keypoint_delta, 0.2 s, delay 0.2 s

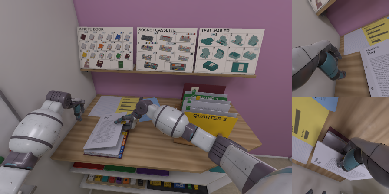R -191 642 632, -97 24 8, 24 97 -7, 0, tips 22 47 153, 34 64 155, 11 65 154. L -430 577 648, -1 100 6, 25 6 -97, 52, tips 21 -22 153, 30 -94 154, 6 -94 154. Base. Head -26 34. Camera 735, 0 56 83, 100 0 0

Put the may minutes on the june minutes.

R497504500502515500505514500t504526489i497488495m497488493 L500500500502501495500501504t500500500i500500500m500500500 B500500500
